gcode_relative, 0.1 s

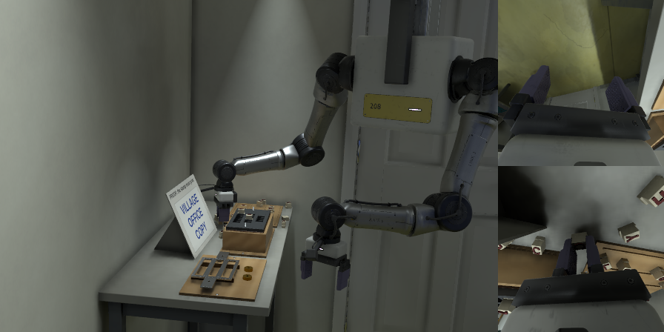R 139 -610 28, 0 0 -100, -60 -80 0, 19. L 449 -2 57, 0 0 -100, 0 -100 0, 94. Base. Camera 1644 666 612, -78 -60 -19, -62 79 3

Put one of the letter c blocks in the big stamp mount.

T1 G91 G1 X2.7 Y5.2 Z16.1 A-0.1 B-0.2 C-3.1 S0.0
